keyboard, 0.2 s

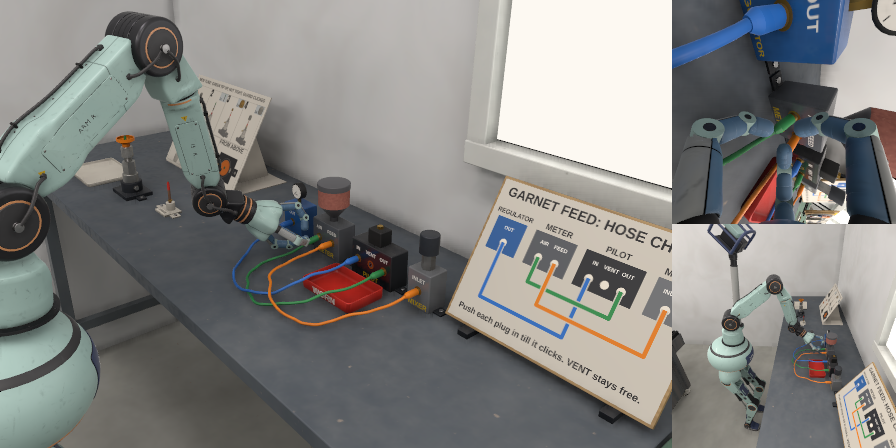R -71 635 1316, 78 54 30, 62 -73 -28, 26, tips 0 -21 133, 18 10 133, -18 11 132. Base. Camera 1533, 0 42 91, 100 0 0

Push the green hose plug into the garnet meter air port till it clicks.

> d6 f4 w1
